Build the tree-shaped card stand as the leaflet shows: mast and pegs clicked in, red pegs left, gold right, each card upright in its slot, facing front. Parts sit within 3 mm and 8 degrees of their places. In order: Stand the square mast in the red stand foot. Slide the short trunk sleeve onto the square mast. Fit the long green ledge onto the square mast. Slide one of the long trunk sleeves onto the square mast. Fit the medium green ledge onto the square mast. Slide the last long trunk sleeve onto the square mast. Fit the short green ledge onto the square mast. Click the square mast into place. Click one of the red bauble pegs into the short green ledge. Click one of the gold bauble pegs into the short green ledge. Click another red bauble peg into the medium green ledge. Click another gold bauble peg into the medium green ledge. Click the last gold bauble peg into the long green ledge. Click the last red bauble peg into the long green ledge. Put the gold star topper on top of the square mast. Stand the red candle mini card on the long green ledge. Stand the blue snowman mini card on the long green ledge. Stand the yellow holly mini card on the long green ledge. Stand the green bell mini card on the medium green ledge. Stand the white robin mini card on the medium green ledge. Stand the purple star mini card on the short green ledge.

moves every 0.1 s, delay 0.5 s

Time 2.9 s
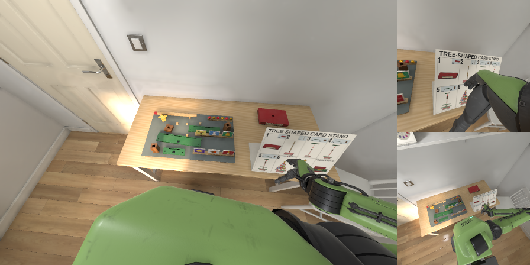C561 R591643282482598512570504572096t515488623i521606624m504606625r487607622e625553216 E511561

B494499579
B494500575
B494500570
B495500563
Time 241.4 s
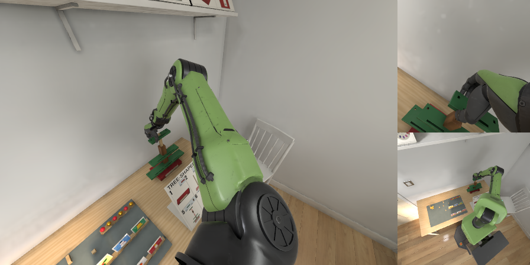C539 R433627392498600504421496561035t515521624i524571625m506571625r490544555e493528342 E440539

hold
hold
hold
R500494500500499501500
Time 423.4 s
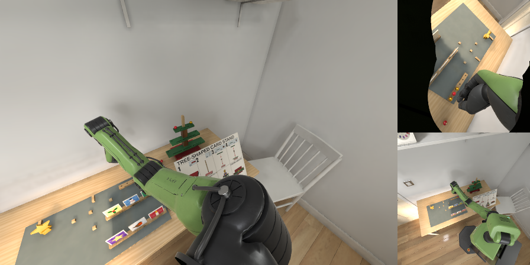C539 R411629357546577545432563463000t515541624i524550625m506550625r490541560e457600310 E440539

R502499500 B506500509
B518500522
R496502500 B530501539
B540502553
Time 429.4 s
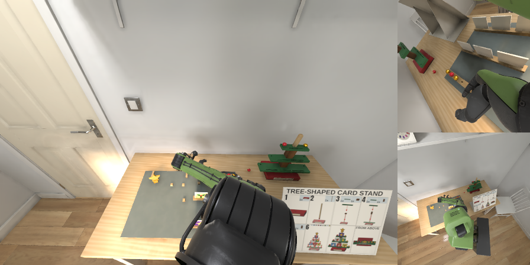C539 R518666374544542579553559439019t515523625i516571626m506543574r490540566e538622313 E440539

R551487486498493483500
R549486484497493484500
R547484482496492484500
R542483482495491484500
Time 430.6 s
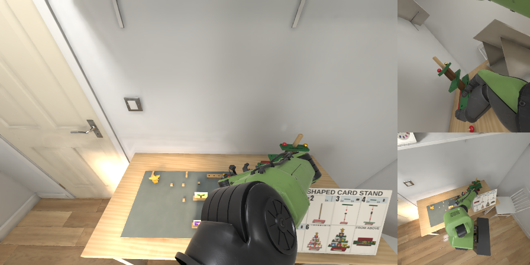C539 R574649359534530589594495466019t515523625i516571626m506543574r490540566e579586313 E440539

R503516508496503501500
R505534517491506502500
R503544519488507503500
R500548518486506505500
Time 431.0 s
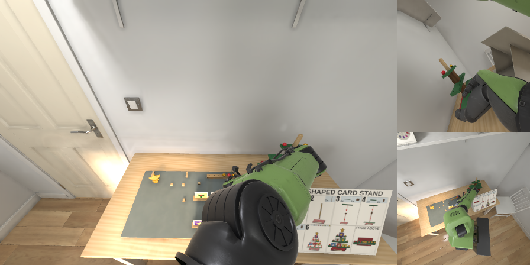C539 R576647358532531589595489470019t515523625i516571626m506543574r490540566e580583313 E440539

R499549517487505506500
R499547517488504507500
R503539520493502507500
R508529523498500507500
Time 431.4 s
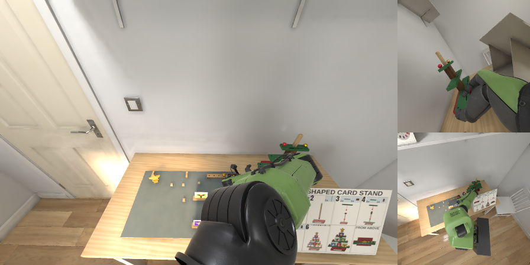C539 R578660364538542583592488464019t515523625i516571626m506543574r490540566e577593310 E440539

R511521521499499506500
R509515516499498504500
R507510512499499503500
R505507508
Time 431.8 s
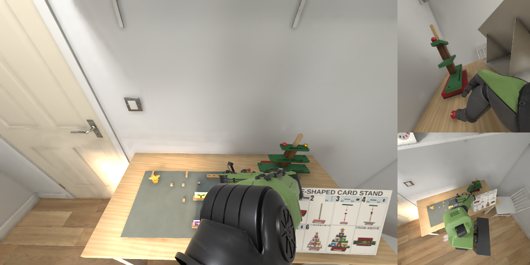C539 R578679371538557573591490460019t515523625i516571626m506543574r490540566e569607307 E440539

R502504505
hold
R500500500
hold
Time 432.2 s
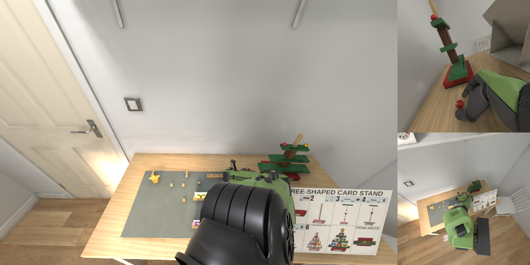C539 R582687379533560572592496461019t515523625i516571626m506543574r490540566e565610308 E440539

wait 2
Rt500506500i500494500
hold
Rt500506500i500494500
Rt500505500i500494500
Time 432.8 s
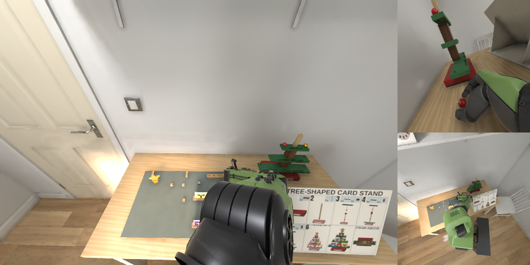C539 R583688380533561572592496461019t515523625i516571626m506543574r490540566e564611308 E440539

Rt500504500i500494500
Rt500504500i500493500
Rt500503499i500496499
Rt500507498i501492497m500500498r500500498
Rt500508498i501492497m500500497r500500497
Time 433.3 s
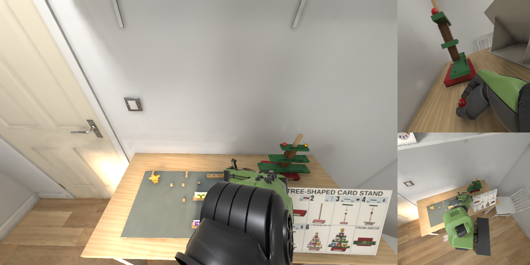C539 R583688380533561572592496461009t515529625i516564626m506543574r490540566e564611309 E440539

Rt500510497i501491497
R500500500500500500500m500500497r500500497
Rm500500497r500500497
hold
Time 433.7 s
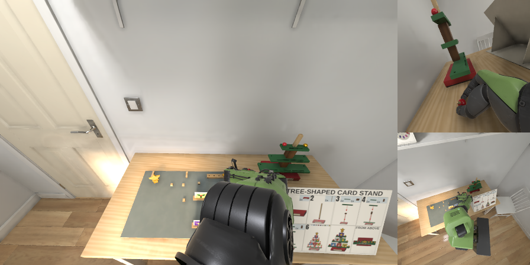C539 R583688380533561572592496461007t515530625i515561626m506544574r490540566e564611309 E440539

R499499498t501509498m500500497r500500497
R497497495
R496494492501499499500m500500497r500501498
R494491489501499498500
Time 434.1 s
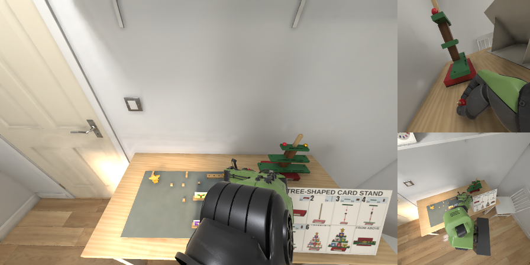C539 R583688380533561572592496461007t515531624i515561626m506544570r490540562e564611309 E440539

R491487486502502497500
R487483482503506495500m500501498r500501499
R486482484506509496500
R487484489511510500500
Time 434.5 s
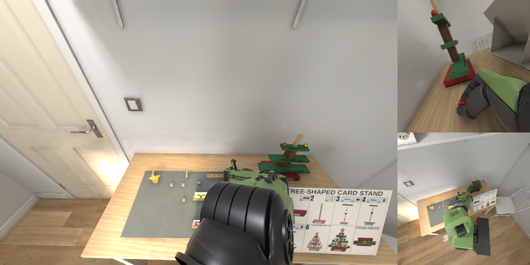C539 R582686378533560573592496462007t515530624i515561626m506544567r490541559e565610308 E440539

R489486494515510503500
R492488497517509504500
R493489498517508504500
R493490498517508505500
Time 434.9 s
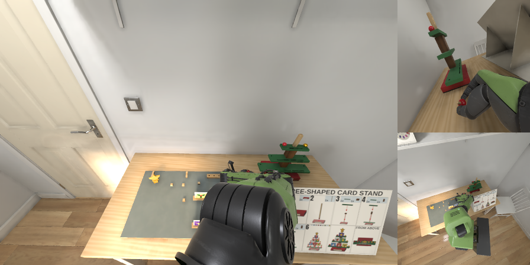C539 R577680372541555573589493455007t515530625i515561626m506545565r490542558e567609307 E440539

R494491499517508505500
R494492499517508505500
R494492499517507505500
R494492499517507505500
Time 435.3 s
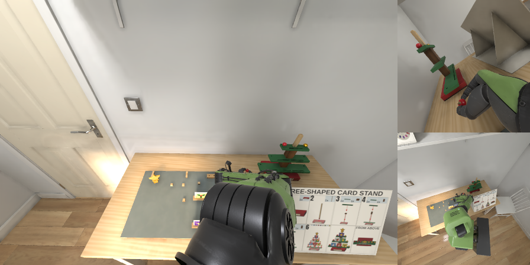C539 R573674370549539578582510444008t515530625i515561626m506545564r490542558e566609307 E440539

R495492499517507505500
R495493498517507505500
R495494498517507505500
R495494499517507505500
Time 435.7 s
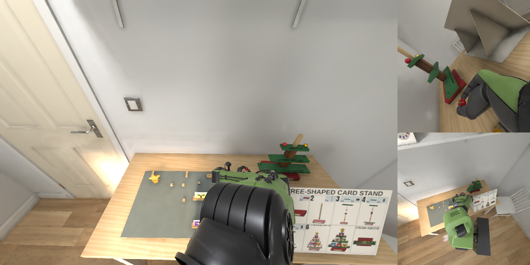C539 R571670369556523580573531440008t515530625i515561626m506545564r490542558e565610308 E440539

R496494499517507506500
R496495498517507506500
R496495498516507505500
R496495498516507505500
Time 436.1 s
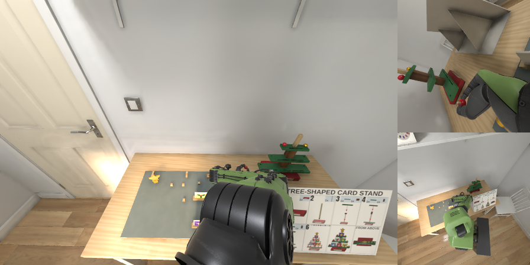C539 R569666369563508577564552443007t515530625i515561626m506545564r490542558e564610309 E440539

R496496499517507506500
R495496499517507506500
R495496498517507506500
R496496498517506506500
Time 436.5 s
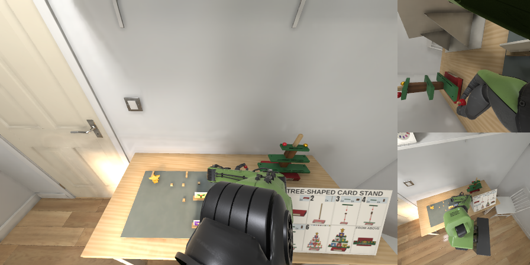C539 R568663368571495570553570452007t515530625i515561626m506545564r490542558e563610310 E440539

R497497498517507506500
R497498498516507505500
R496498498516507506500
R496498498517507506500
